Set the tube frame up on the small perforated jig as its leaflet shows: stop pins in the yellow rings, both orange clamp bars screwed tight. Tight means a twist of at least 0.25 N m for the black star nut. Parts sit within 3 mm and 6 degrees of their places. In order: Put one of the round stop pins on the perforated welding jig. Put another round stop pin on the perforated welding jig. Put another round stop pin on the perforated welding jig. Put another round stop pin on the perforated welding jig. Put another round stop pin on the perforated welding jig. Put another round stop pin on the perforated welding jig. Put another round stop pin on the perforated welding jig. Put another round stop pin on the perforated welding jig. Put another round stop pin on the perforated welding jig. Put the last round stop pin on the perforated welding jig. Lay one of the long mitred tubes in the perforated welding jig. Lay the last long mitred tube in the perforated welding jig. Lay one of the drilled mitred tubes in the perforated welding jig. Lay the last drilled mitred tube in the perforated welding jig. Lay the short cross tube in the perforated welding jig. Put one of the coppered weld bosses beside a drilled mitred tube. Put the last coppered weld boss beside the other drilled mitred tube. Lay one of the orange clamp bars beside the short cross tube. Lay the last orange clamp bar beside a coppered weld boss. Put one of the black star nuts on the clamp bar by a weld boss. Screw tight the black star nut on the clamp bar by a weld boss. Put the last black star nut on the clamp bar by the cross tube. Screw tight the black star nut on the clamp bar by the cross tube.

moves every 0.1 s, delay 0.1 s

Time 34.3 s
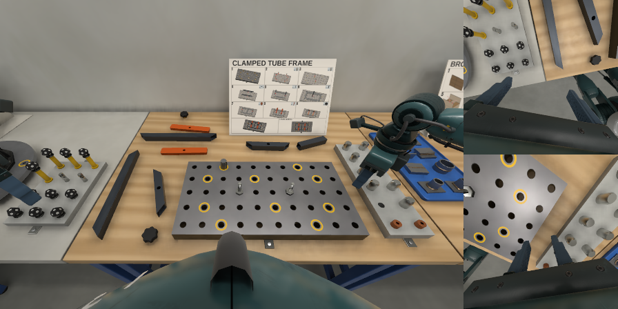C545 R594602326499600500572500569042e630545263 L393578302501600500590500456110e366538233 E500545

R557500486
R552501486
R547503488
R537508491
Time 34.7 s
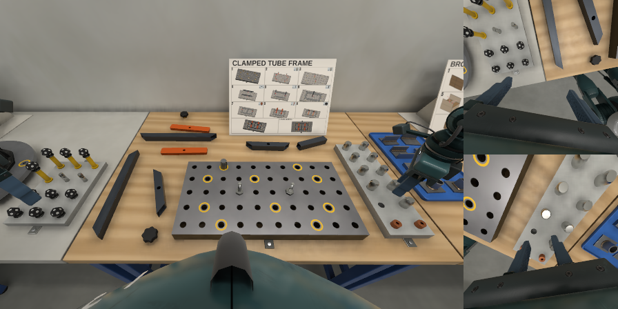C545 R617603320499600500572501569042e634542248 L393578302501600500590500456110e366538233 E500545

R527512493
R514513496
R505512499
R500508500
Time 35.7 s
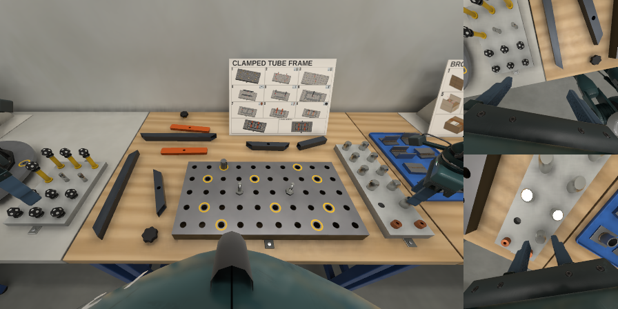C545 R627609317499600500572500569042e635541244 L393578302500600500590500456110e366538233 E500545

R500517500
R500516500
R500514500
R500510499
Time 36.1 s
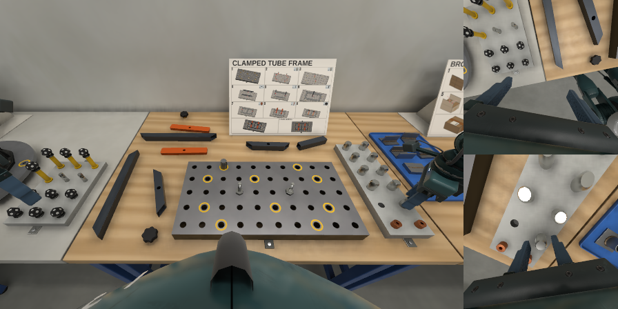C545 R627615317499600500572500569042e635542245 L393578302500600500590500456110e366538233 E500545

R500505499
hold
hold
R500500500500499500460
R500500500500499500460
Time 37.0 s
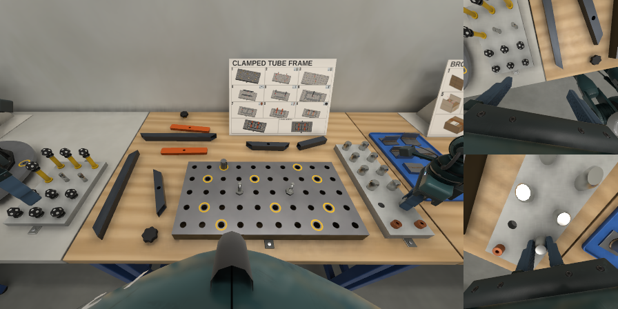C545 R627618317500600500572500569023e635543245 L393578302500600500590500456110e366538233 E500545

hold
hold
R500491500
R500480501
R498465502
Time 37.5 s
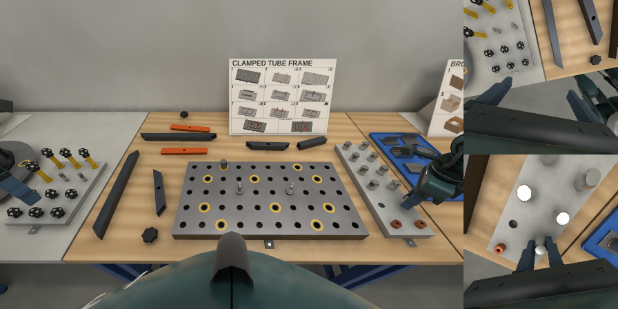C545 R627615317500600500572500570023e635543245 L393578302500600500590500456110e366538233 E500545

R493455504500500499500
R478458511
R463467518
R452481524e494501535
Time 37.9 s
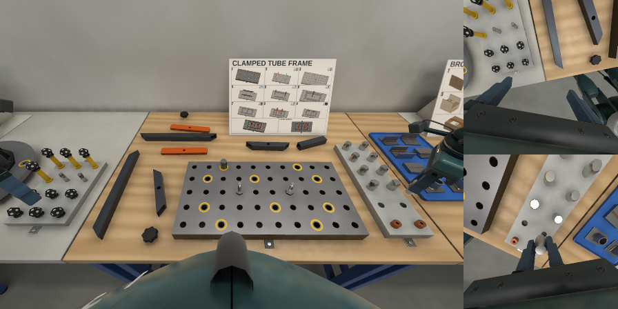C545 R620599320500600500572500570023e635541245 L393578302500600500590500456110e366538234 E500545

R447493527e490501541
R445499528
R444501527
R444500527
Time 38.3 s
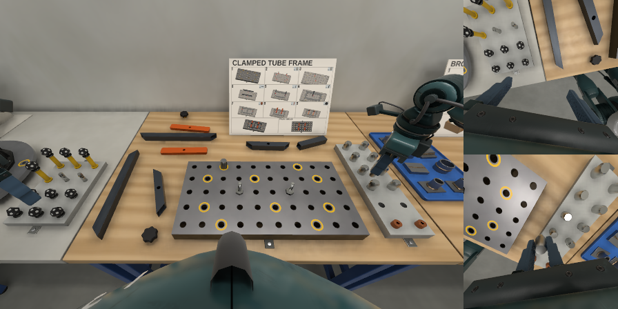C545 R601595330500600500572500570023e630542262 L393577302500600500590500456110e366538233 E500545

R446500527501501501500
R446500527
R446501526
R450506524
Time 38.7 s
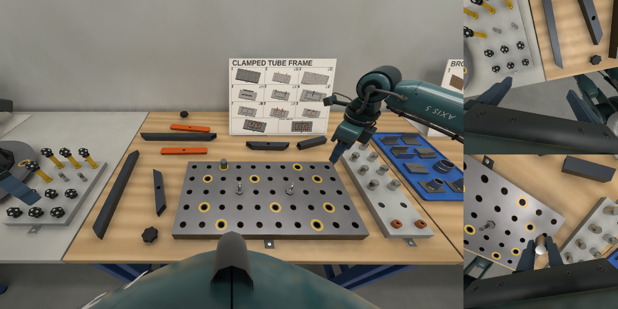C545 R574595343500600500572500569023e620545281 L393577302500600500590500456110e366538233 E500545

R458513521
R471521514
R484525508e487508510
R494522503e495506503
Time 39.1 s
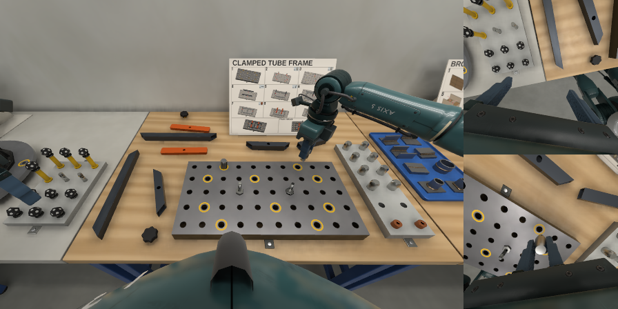C545 R559602351500600500573500569023e608548294 L393577302500600500590500456110e366538233 E500545

R498515500
R500508500
hold
hold
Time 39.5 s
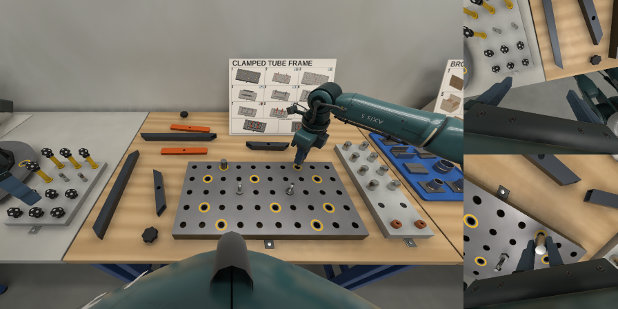C545 R558608352500600501572500569023e606550294 L393578302500600500590500456110e366538233 E500545

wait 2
R500502499
R500505499499499500500
R501506499
R500506500
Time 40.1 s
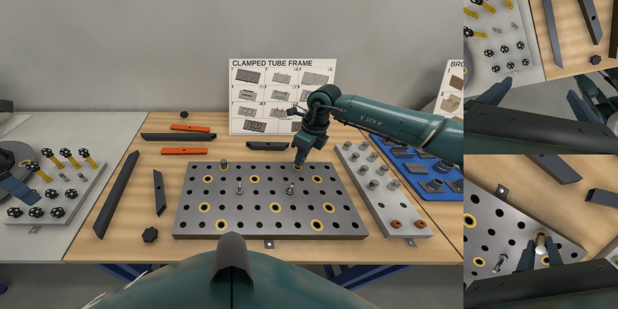C545 R558610352500600500572500569023e606551294 L393578302500600500590500456110e366538233 E500545

R500507500
R500509500
R500510500
R500509499
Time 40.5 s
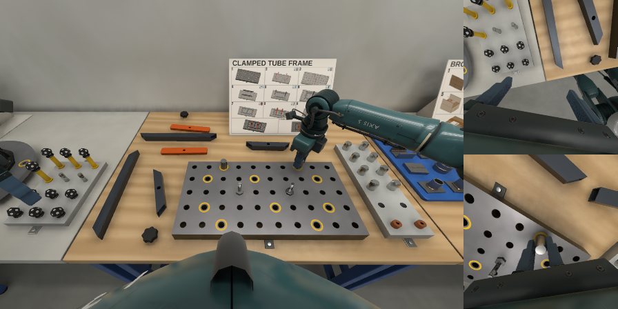C545 R558613352500600500572500570023e606552294 L393578302500600500590500456110e366538233 E500545

R500506500
R500502500
hold
hold
R500502500500500500519
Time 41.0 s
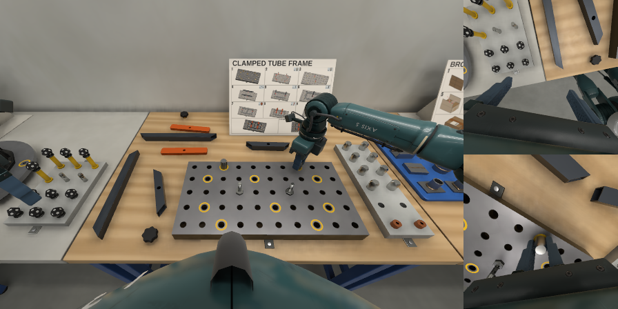C545 R558615352500600500572500570023e605553294 L393578302500600500590500456110e366538233 E500545

hold
hold
hold
hold
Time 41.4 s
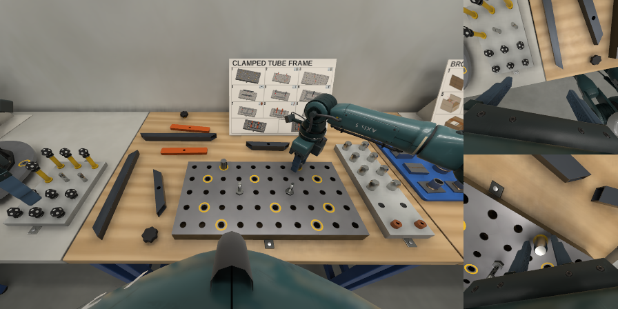C545 R558615352500600500572500570042e605553294 L393578302500600500590500456110e366538233 E500545

hold
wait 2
R500492500
R502483499
R510474497
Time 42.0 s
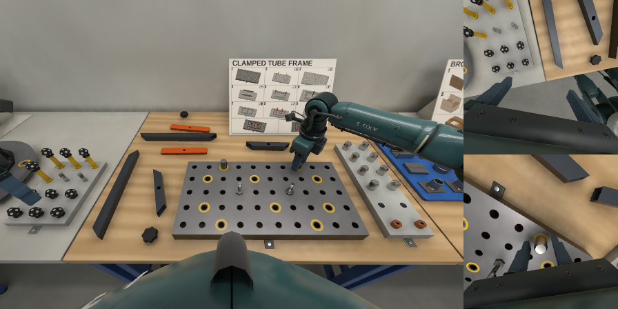C545 R558613352500600500572500570042e605553294 L393578302500600500590500456110e366538233 E500545

R521471492
R536477488
R548488483
R554497481
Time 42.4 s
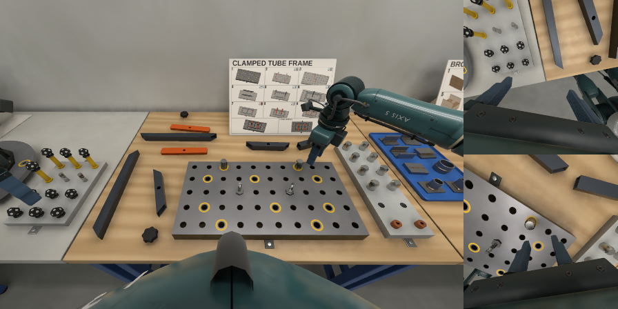C545 R569603348500600500572500570042e612548289 L393578302501600500590500456110e366538233 E500545

R554500480
R554500480
R553500481500501500500
R548502484
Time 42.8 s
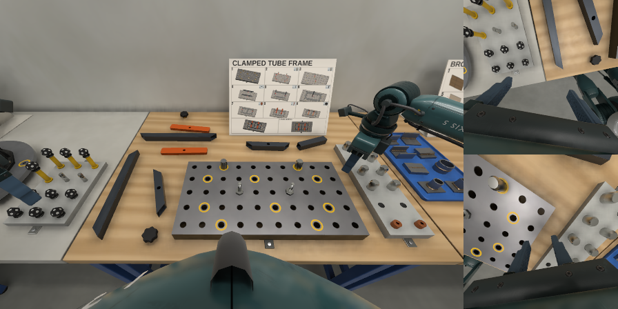C545 R592602339499600500572500569042e625546274 L393578302501600500590500456110e366538233 E500545

R542504486
R533507488
R524511491
R513513496
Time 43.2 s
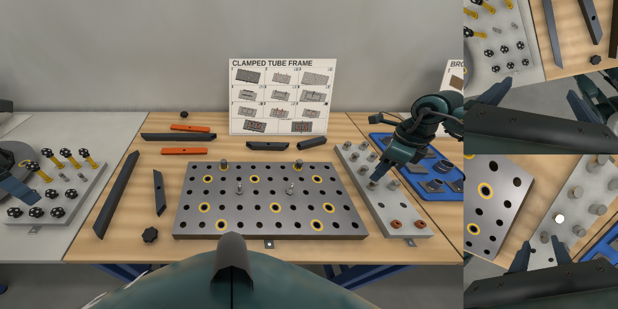C545 R609604333499600501572500569042e630545262 L393578302501600500590500456110e366538233 E500545

R504512499
R500507500
hold
hold
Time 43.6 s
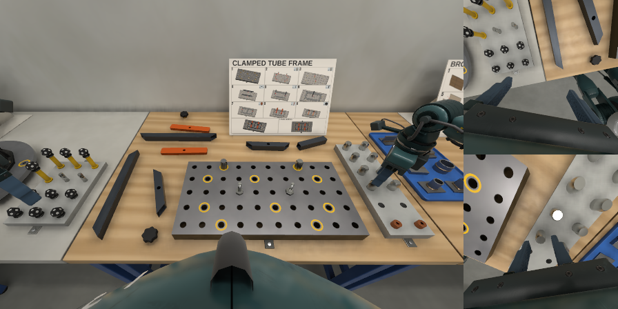C545 R611609332500600500572500569042e631546260 L393578302500600500590500456110e366538233 E500545

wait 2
R500507500
R500514500
R500517499
R500517499500499500500
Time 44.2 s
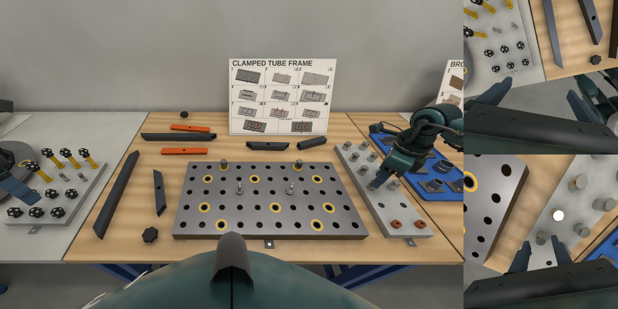C545 R611611332500600500572500569042e631546261 L393578302500600500590500456110e366538233 E500545

R500514500
R500510500500500500500
R500505500
hold
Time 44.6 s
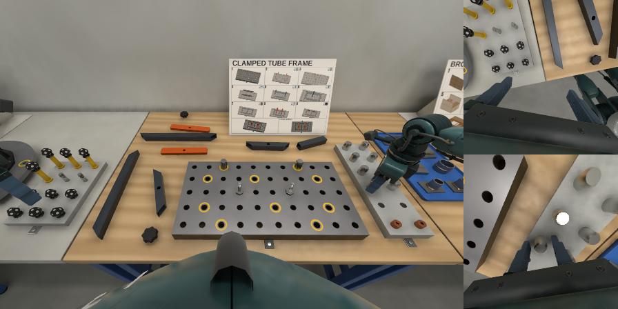C545 R611617332500600500572500569042e630548261 L393578302500600500590500456110e366538233 E500545

hold
R499500500500500500460
R499500500500500500460
R500500500500500500462
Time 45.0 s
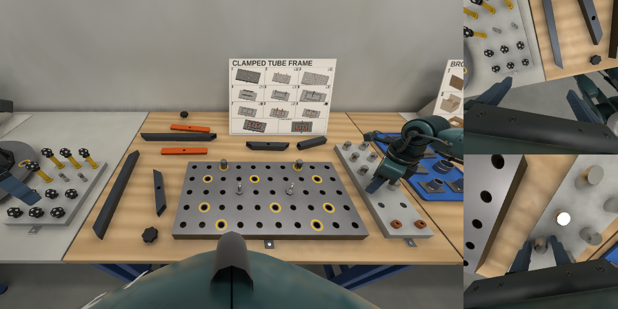C545 R611618332500600500572500569039e630548261 L393578302500600500590500456110e366538233 E500545

hold
hold
hold
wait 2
R500491500
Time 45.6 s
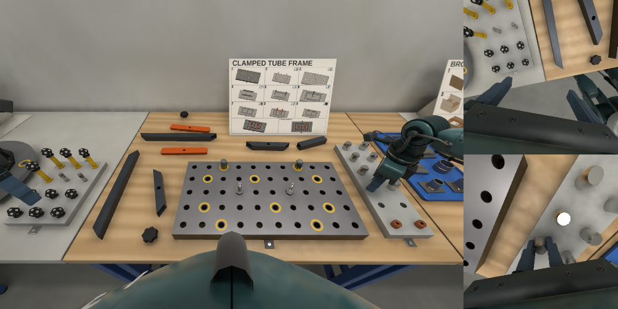C545 R611618332500600500572500569023e630548261 L393578302500600500590500456110e366538233 E500545

R500480500
R498466501e502488498
R492456501
R476457502
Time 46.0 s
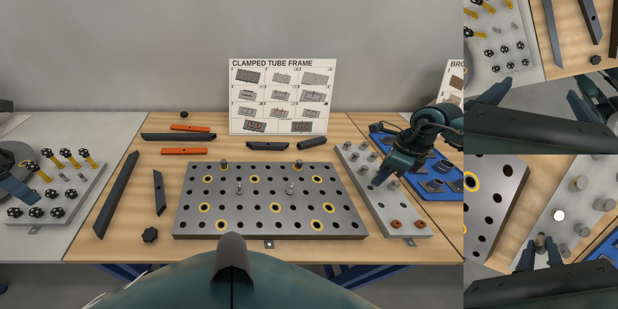C545 R611610332500600500572500569023e631546260 L393578302500600500590500456110e366538233 E500545

R459466502
R447481503
R442493503
R440499503
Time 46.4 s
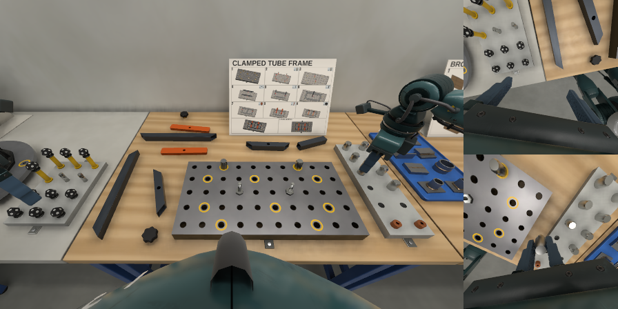C545 R592596333500600500572500569023e629543266 L393578302500600500590500456110e366538233 E500545

R439500504
R439500504e477501535
R439500503
R439500503
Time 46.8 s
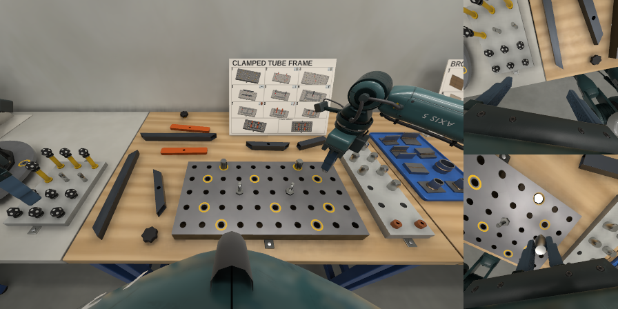C545 R566595335500600500572500569023e620545280 L393577302500600500590500456110e366538233 E500545

R439500503
R440500503
R439499503
R439499504
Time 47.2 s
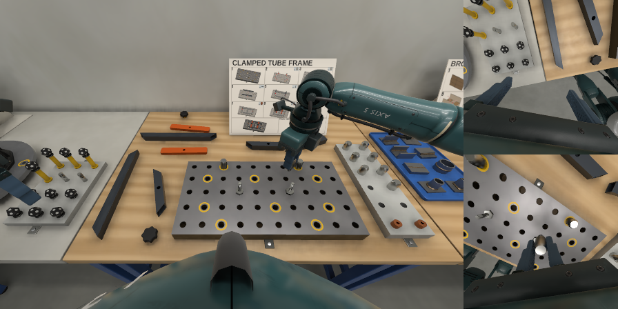C545 R540596337500600500572500569023e605546296 L393577302500600500590500456110e366538233 E500545

R439499504
R439500504
R439500503
R439499503
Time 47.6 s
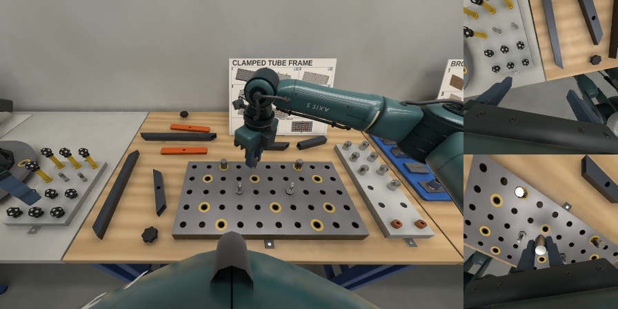C545 R513596338500600500572500569023e584547307 L393577302500600500590500456110e366538233 E500545

R440500504
R446506503
R454513503
R469520502
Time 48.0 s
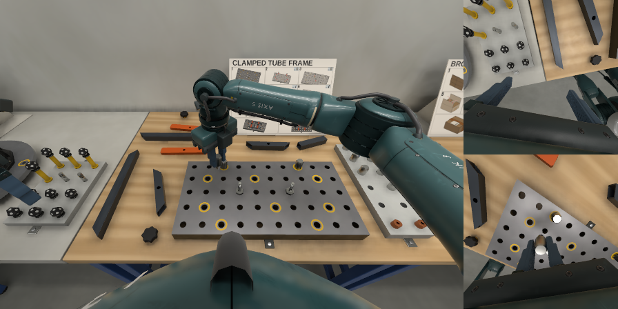C545 R489597340500600500572500569023e561547312 L393577302500600500590500456110e366538233 E500545

R483524501
R493522501
R498515501
R500508500
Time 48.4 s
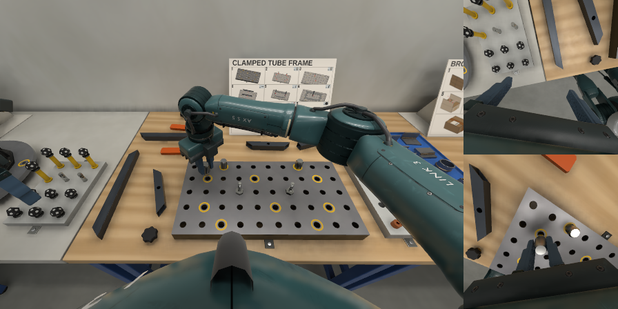C545 R482606340500600500572500569023e551551311 L393577302500600500590500456110e366538233 E500545

hold
R501500500
hold
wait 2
R501502500
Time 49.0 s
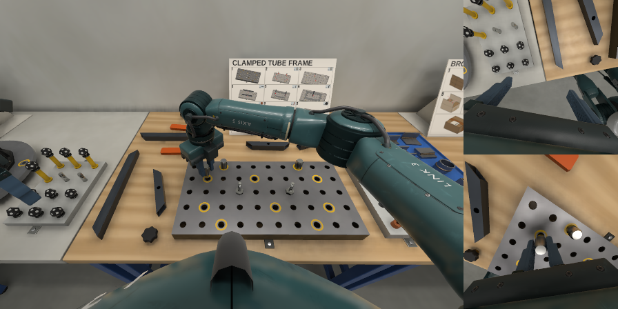C545 R482608340500600500572500569023e551552311 L393577302500600500590500456110e366538233 E500545

R501506499
R501507499
R500506500
R500507500
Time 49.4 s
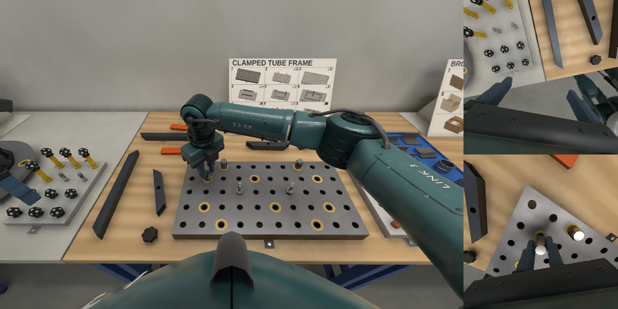C545 R483610340500600500572500569023e551553311 L393577302500600500590500456110e366538233 E500545

R500509500
R500511500
R500510500
R500506500
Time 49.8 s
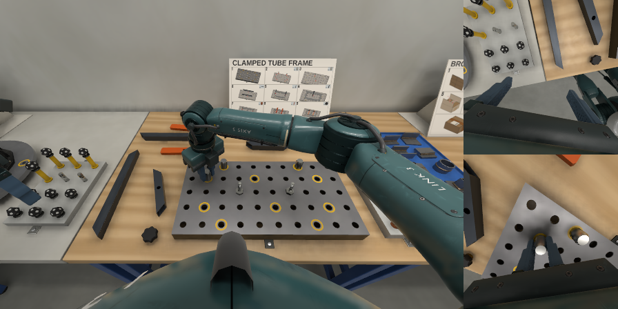C545 R483614340500600500572500569023e551555310 L393577302500600500590500456110e366538233 E500545

hold
hold
R500502500500500501519
hold
hold
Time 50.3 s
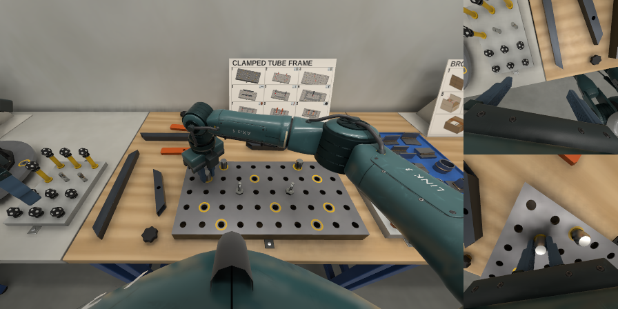C545 R482615340499600500572500569025e551555310 L393577302500600500590500456110e366538234 E500545

hold
hold
hold
R500491500
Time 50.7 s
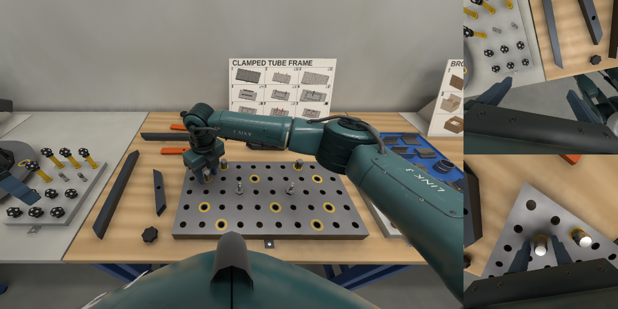C545 R482615340499600500572500569042e551555310 L393577302500600500590500456110e366538233 E500545

R503481500
R514471500
R529469499
R545478498
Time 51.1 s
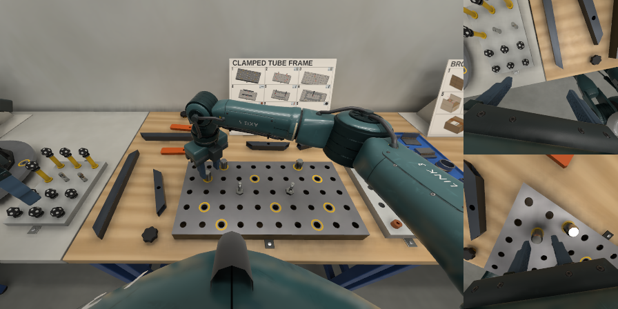C545 R487606340499600501572500569042e555552311 L393577302501600500590500456110e366538233 E500545

R556491497
R562498497
R563500497
R562500497499500499500
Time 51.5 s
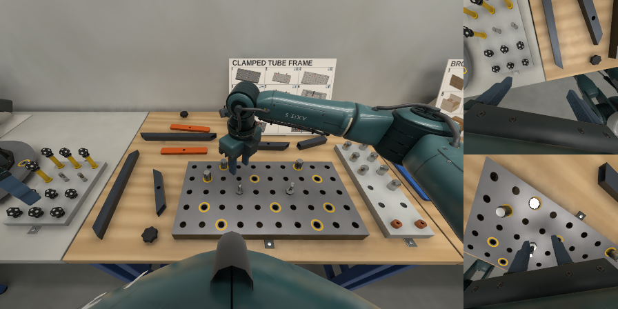C545 R510602339499600501572500569042e576549309 L393577302501600500590499456110e366538233 E500545

R562501497
R562501497
R562501497
R562500497
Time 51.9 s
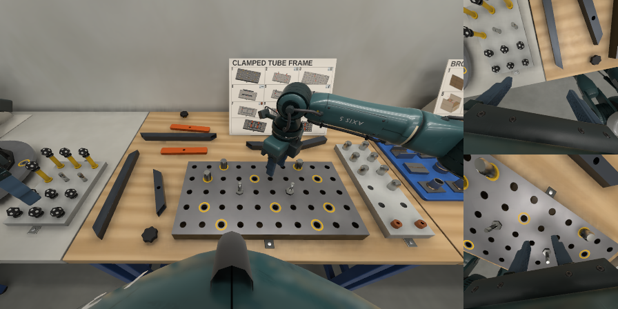C545 R537602337499600500572500569042e599549300 L393577302501600500590499456110e366538233 E500545

R562500497
R562500497
R563500497e532492464
R562500497
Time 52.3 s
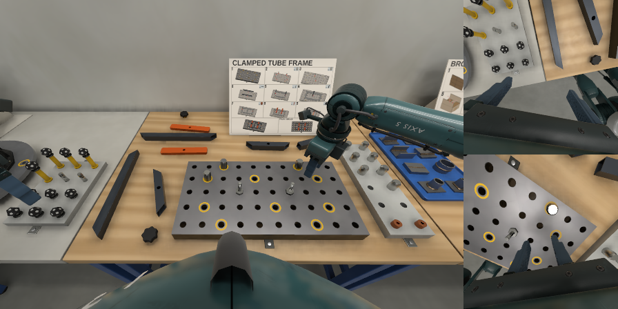C545 R564602336499600500572501569042e616548285 L393577302501600500590499456110e366538233 E500545

R561500498
R561501498
R563500497
R562500497
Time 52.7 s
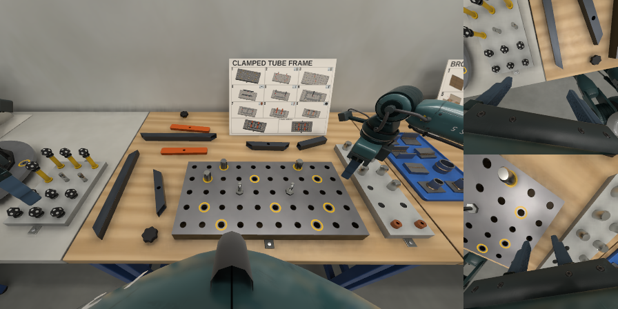C545 R590602334499600500572501569042e626545271 L393578302501600500590500456110e366538233 E500545

R561500497
R557501498
R551503498
R542507498
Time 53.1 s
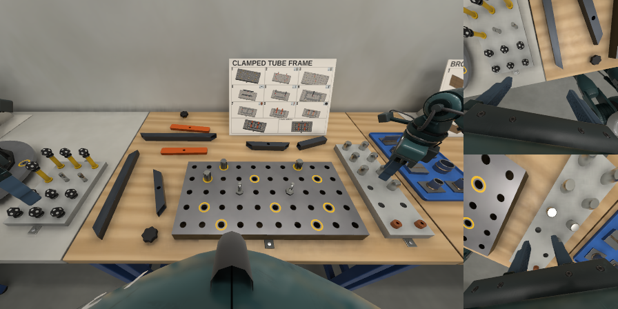C545 R615603333499600500572501569042e631544260 L393578302501600500590500456110e366538233 E500545

R532511499
R517513500
R506513500
R501508499
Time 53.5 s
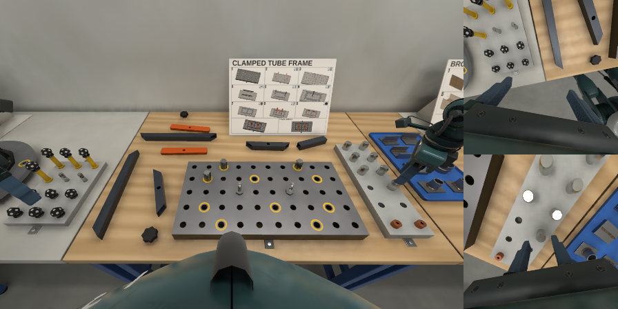C545 R627607332499600500572501569042e632544258 L393578302500600500590500456110e366538233 E500545

hold
R500500500
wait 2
R499506500
R499513500501500499500
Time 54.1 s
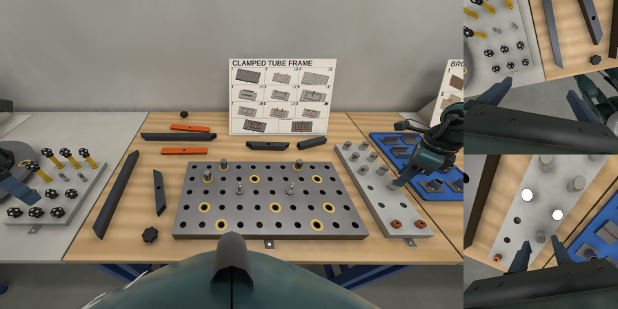C545 R627609332499600500572500569042e632545258 L393578302500600500590500456110e366538233 E500545

R500517500
R500517500
R500514500
R500510500
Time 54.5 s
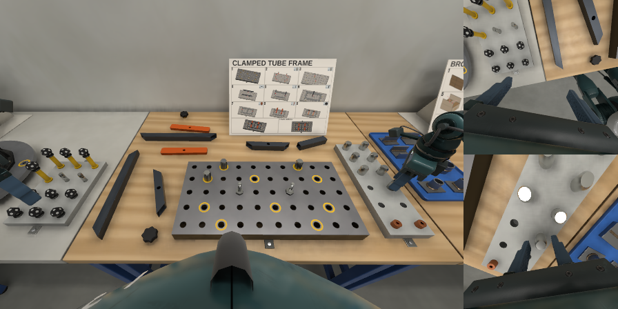C545 R627615332500600501572499569042e631546258 L393578302500600500590500456110e366538233 E500545

R500505500
hold
hold
R500500500500500500460
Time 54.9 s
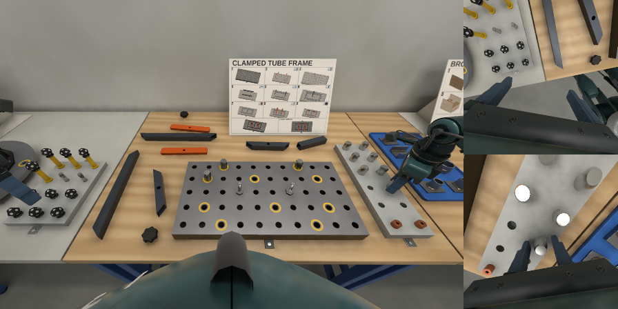C545 R627618332500600501572499569042e631547259 L393578302500600500590500456110e366538233 E500545

R500500500500500500460
R500500500500500500461
hold
hold
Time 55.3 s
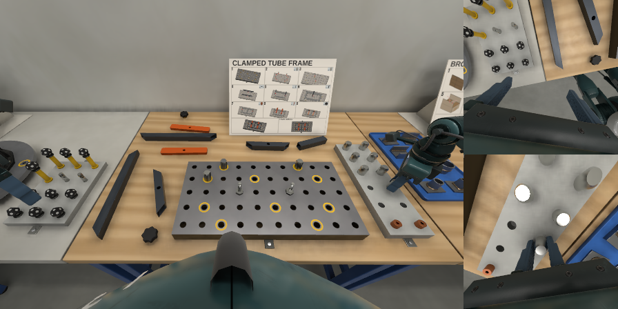C545 R627618332500600501572499569024e631547259 L393578302500600500590500456110e366538233 E500545

hold
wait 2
R500492500
R500482500
R498468501e502489498
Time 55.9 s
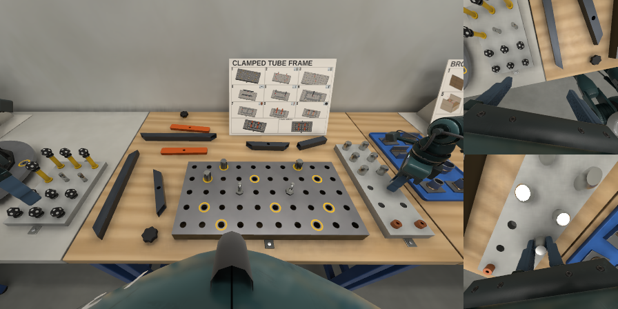C545 R627617332500600501572499569023e631547258 L393578302500600500590500456110e366538233 E500545

R494458501
R480457503
R466464504
R452478506
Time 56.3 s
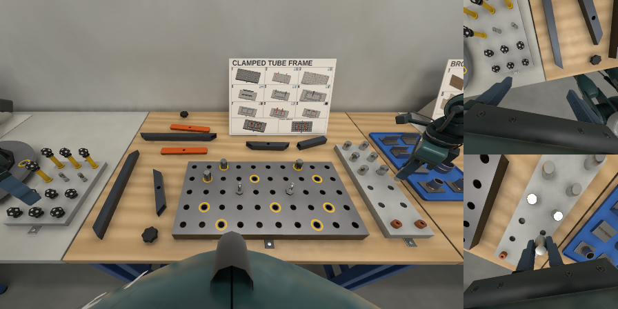C545 R623601333500600501572499569023e632543258 L393577302500600500590500456110e366538234 E500545

R445491507
R442498507
R442500507
R443500506
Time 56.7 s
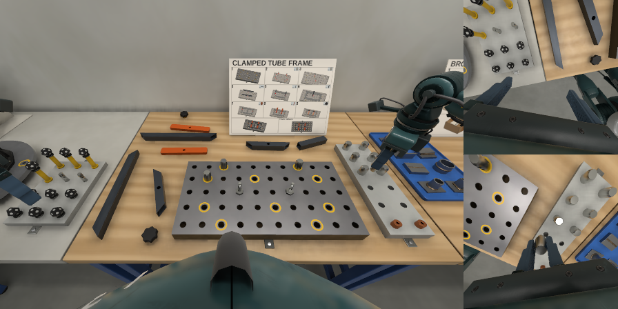C545 R601595335500600501572499569023e629543266 L393577302500600500590500456110e366538233 E500545

R445502506e483501530
R450508506500500501500
R459515505
R473522502
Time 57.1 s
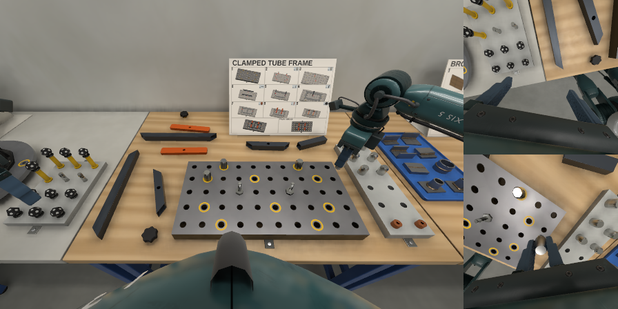C545 R578597339500600501572499569023e622544278 L393577302500600500590500456110e366538233 E500545

R486524502
R495520501
R499514500
hold
